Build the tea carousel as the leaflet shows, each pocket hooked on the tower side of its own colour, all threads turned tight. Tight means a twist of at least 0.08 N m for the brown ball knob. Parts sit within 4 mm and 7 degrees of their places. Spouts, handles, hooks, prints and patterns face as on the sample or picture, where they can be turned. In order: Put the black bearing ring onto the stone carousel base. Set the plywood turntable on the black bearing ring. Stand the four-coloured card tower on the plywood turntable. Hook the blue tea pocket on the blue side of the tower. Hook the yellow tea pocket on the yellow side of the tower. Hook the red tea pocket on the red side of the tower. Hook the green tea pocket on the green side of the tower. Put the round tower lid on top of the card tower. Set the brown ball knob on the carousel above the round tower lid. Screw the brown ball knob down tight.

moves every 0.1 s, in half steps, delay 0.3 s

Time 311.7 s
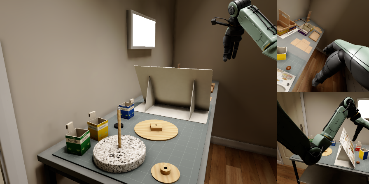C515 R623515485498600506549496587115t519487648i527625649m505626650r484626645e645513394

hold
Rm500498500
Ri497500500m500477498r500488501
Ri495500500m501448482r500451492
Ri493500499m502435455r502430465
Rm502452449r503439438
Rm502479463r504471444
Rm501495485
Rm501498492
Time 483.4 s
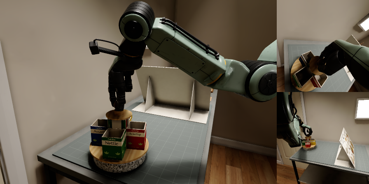C515 R487547380499600500473500596022t518535648i531577650m508576649r486551567e579523360

R498500499498500499500t500499500i500501500
Ri500501500m500501500
Rt500497500i500503500m500503500
R501500498t501493500i500507500m500507500r500499503
Rt501495500i500506500m500507500r500499506
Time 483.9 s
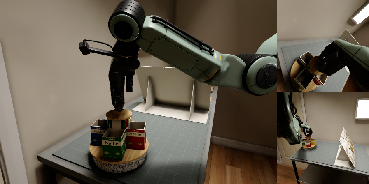C515 R487546379500600500485500599025t518533649i531579650m507577649r486551567e576519359

Rr500499508
R502500501500498500500r500499507
R502500501500486500500i500500499m501500500r500499506
R500500500500468500500r500499504
R500500500500446500500
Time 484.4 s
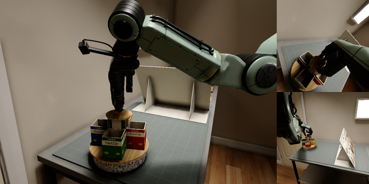C515 R487546379500600500485500599038t519528649i531585650m508585649r486550573e576519359

R502500501500430500500
R503500502500420500500r500500501
R502500504500418500500
R502500501499418502500
R500500500499418502500
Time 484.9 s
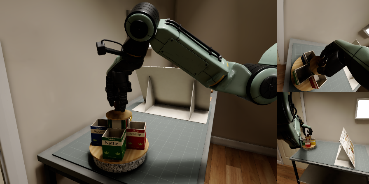C515 R487547379500600500448500586038t519527649i531585649m508585649r486549579e583527362

R499500502499420502500
R501500503497420501500
R501500503498420499500
R499498502498420499500
R499498502497420501500
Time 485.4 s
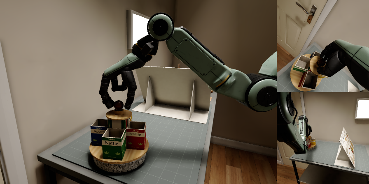C515 R487547379500600501403500523038t519527649i531585649m509585649r486549580e591535373

R499500502497420501500t500501500i500501500
R501500503498420499500t500504500i500497500m500497500
R499498502498420499500t500505500m500496500
R500498500498428499500t500505500i500496500m500496500
R500498500498444499500t500504500i500496500m500496500
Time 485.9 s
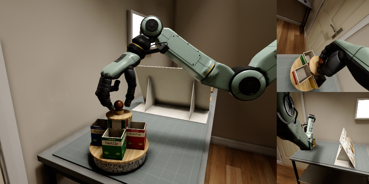C515 R487547380499600501414500448038t519528649i531585649m509585649r486549580e586529384

R500498500498466499500t500504500m500496500
R502498501498486499500t500504500i500496500m500496500
R502500501500506500500t500499500i500496501m500496501
R500500500500526500500m500501500
R500500500500546500500t500504499i499500500m500499499
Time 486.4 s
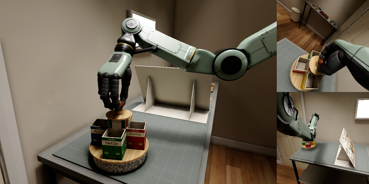C515 R487546380500600500457500410027t519533649i531580650m508579649r486549580e575515390

R502502501500566500500t501509498i499499498m500498498r500500498
R503500499500578500500t501512497i499497498m499495498r500500496
R502500497500582500500i499495499
R501500496500580500500t502509498i499495499r500500496
R501500496500580500500m500496499r500500497
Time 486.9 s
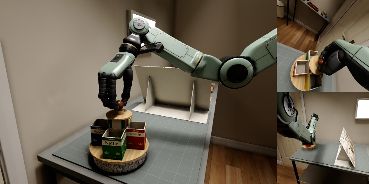C515 R487547380500600500431500428024t519535649i531579650m508577649r486549580e581523387

R499500497502580501500r500500497
R499500497503580499500r500501497
R498500496501580498500
R498500496501580498500r500501497
R498500496503580499500
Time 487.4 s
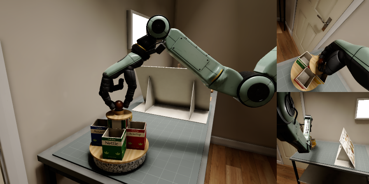C515 R487547380500600499400500498022t519536648i530578650m508576649r486549574e590534377

R498500496503582499500i500496499r500501497
R498500496503582499500
R497500498501582498500
R497500498501578498500r500501499
R497498498503562499500
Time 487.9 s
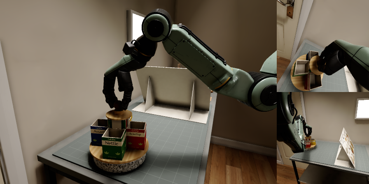C515 R487547380500600499427500569022t519536648i530578650m508576649r486550570e587532366

R498498499501542498500t501506498i500498499m500498499
R498498499501520498500t500501500i500499500m500499500r500499500
R497498501500506500500t500499500i500501500m500501500
hold
R498500499t501500500i500501500m500501500
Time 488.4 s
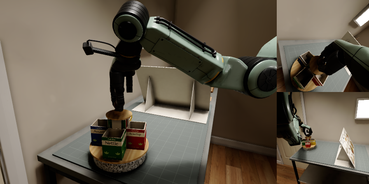C515 R487547379500600500482500598023t518535648i531578650m508576649r486552568e577520360

Rt501500500i500502500m500501500
Rt501497500i500504500m500504500
Rt501493500i500505500m500507500r500499505
Rt502494500m500507500r500499506
Rm500504500r500499507
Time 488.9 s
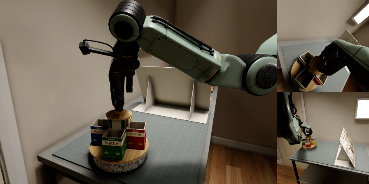C515 R487547379499600500485500599026t518533649i531579650m508578650r486550568e576519359

R502500501500496500500t501500500m500501500r500499507
R502500501500482500500
R500500500500464500500m500499500
R502500501500442500500r500500502
R502500501500424500500
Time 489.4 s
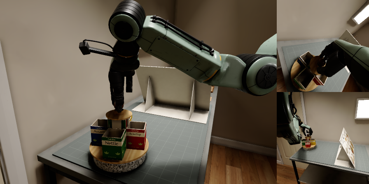C515 R487547379500600500484500599039t520527649i531584650m508585650r486549576e576520360

R502500501500418500500
R502500501500418500500
R502500501500418500500
R502500501499418502500
R502500501497420501500
